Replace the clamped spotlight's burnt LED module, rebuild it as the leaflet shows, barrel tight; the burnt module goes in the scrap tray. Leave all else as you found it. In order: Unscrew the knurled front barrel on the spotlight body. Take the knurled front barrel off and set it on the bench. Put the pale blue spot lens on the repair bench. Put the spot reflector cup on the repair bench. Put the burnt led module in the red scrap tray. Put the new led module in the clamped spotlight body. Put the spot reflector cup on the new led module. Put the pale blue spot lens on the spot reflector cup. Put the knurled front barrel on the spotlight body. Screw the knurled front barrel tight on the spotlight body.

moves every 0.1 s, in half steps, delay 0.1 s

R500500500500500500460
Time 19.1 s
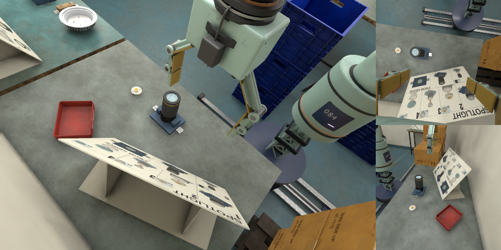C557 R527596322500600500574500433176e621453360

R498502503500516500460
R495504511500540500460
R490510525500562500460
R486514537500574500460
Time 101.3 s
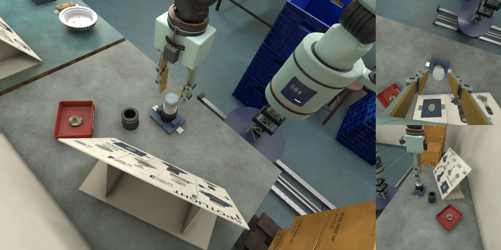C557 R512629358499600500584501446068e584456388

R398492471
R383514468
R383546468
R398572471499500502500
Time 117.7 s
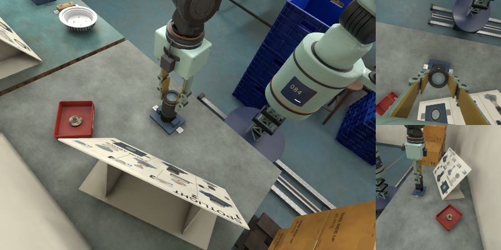C557 R513638358500600500572500431057e580460387

R502500501500542500500
R502500501500530500500
R502500501501526498500
R502500501501528498500
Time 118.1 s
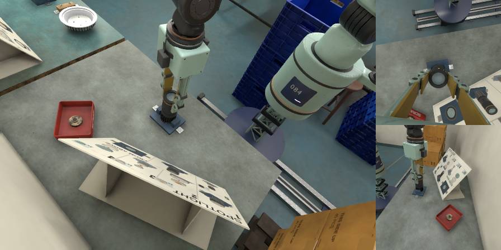C557 R513638358500600500548500412057e580460387

R502500501500528500500
R502500501500528500500
R502500501500540500500
R503500500501564498500
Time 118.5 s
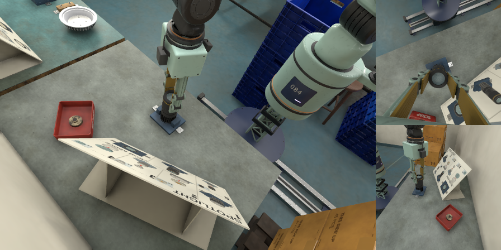C557 R513638358500600500528500404057e580460387

R503500500501580498500
R502500501500586500500
R502500501500586500500
R503500500500586500500
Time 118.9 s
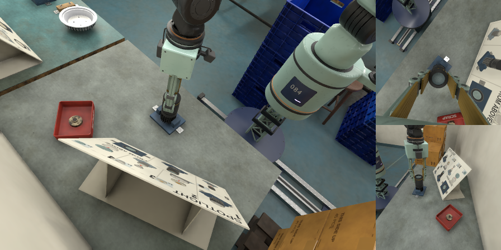C557 R513638358500600500472500404057e580460387

R501500498498586499500
R501500498498588499500
R501500498498586499500
R501500498500586500500
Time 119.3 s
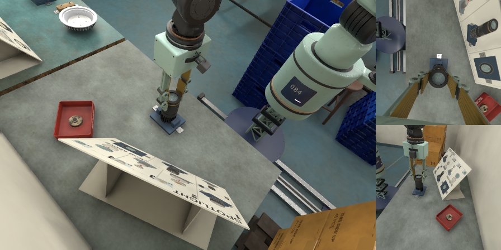C557 R513638358500600500421500438057e580460387

R501500498498588499500
R501500498498588499500
R501500498498588499500
R501500498500586500500
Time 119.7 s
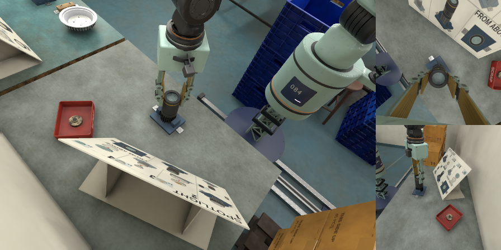C557 R513638358500600500400500496057e579461387

R501500498500586500500
R501500498500576500500
R501500498500558500500
R501500498500536500510
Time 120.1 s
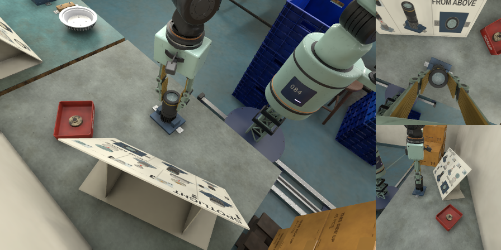C557 R513638358500600500411500547057e580461387

hold
hold
hold
R500500500500500500500
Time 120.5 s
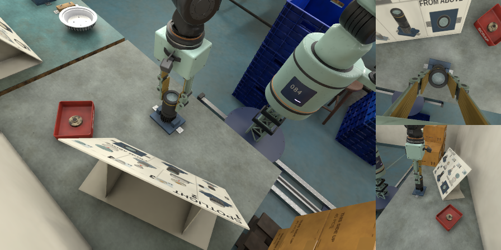C557 R513638358500600500420500560058e580461387

hold
hold
hold
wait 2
R500500500500464500500
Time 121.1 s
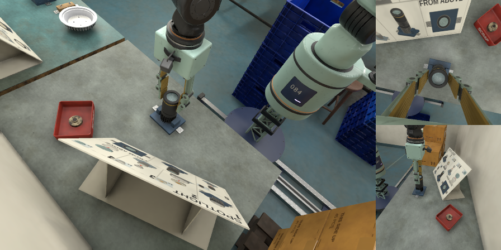C557 R513638358500600500420500560068e580461387

R500500500500430500500
R500500500500414500500
R500500500500414500500
R500500500500414500500
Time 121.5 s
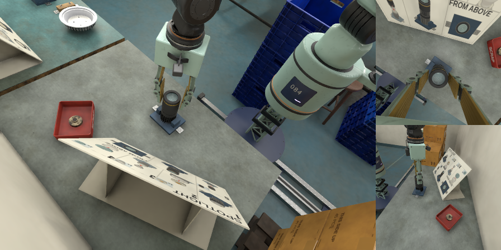C557 R513638358500600500402500518068e580461387

R500500500500414500500
R500500500500414500500
R500500500500414500500
R500500500500414500500
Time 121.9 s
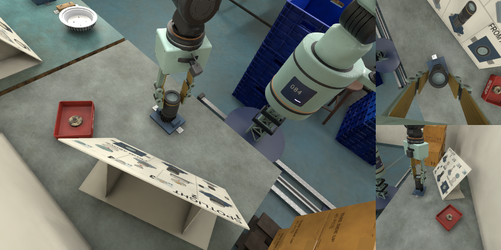C557 R513638358500600500407500464068e580460387

R500500500500414500500
R500500500500414500500
R500500500500414500500
R500500500500416500500
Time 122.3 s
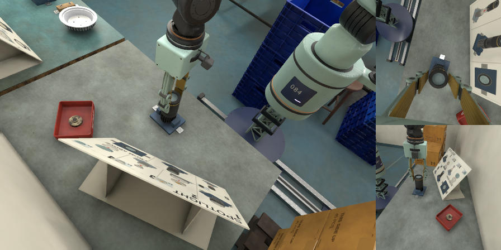C557 R513638358500600500452500413068e580460387

R500500500500414500500
R500500500500414500500
R500500500500414500500
R500500500500414500500
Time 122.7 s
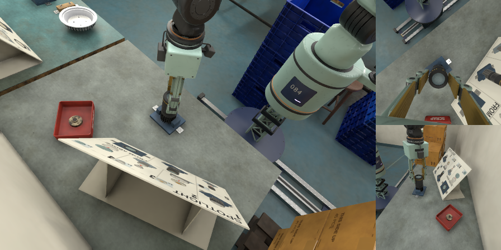C557 R513638358500600500511500401068e580460387

R500500500500414500500
R500500500500416500500
R500500500502416501500
R500500500502414501500
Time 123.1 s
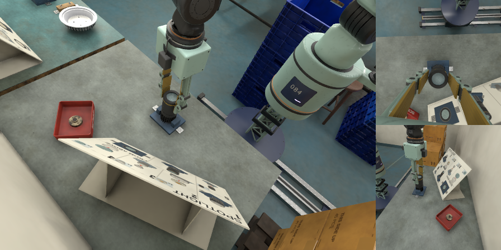C557 R513638358500600500561500421068e579460387

R500500500500414500500
R500500500500414500500
R500500500500414500500
R501500498500414500500
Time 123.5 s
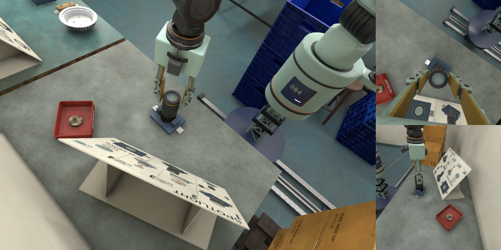C557 R513638358500600500598500479068e580460387

R500500500500414500500
R500500500500414500500
R500500500500414500500
R500500500500414500500
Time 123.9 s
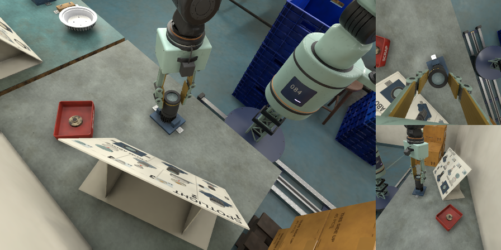C557 R513638358500600500592500539068e580460387

R500500500500414500500
R500500500500416500500
R500500500500442500500
R500500500500476500500
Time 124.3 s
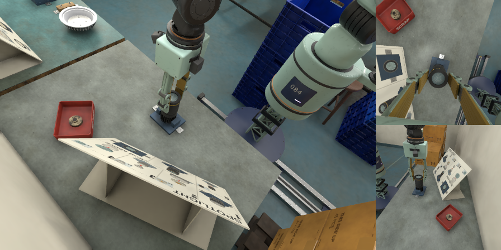C557 R513638358500600500554500584068e580460387

hold
R500500500500500500460
R500500500500500500460
R500500500500500500460
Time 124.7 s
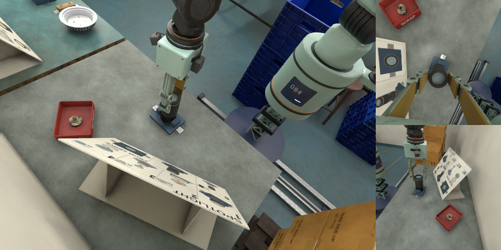C557 R513638358500600500549500587066e580460387

R500500500500502500490
R500500500500502500490
R500500500500500500490
hold
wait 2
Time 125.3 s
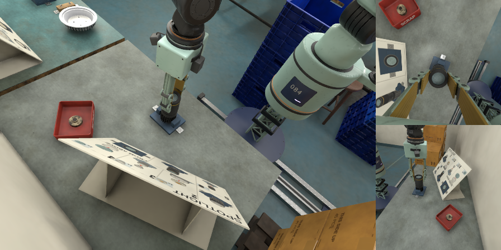C557 R513638358500600500550500587058e580461387

hold
R500500500500534500500
R500500500500568500500
R499500502500584500500
R499500502500582500500
